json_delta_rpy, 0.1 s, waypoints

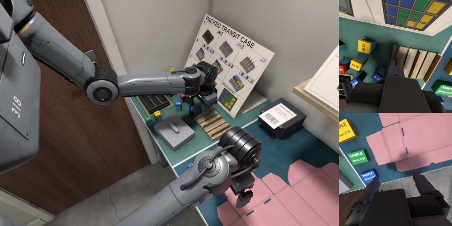R 414 -168 134, 0 0 -100, 0 -100 0, 94. L 526 186 37, 0 0 -100, 11 -99 0, 2. Base. Camera 239 -351 739, 15 64 -75, 92 -37 -13

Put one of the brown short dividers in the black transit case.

{"left": {"position": {"x": -2.0, "y": 2.2, "z": 44.6}, "rotation": {"roll": -0.2, "pitch": 0.4, "yaw": 0.0}, "grip": 0.00}, "base": {"forward": 0.1, "left": 0.8, "turn_left": 0.0}}
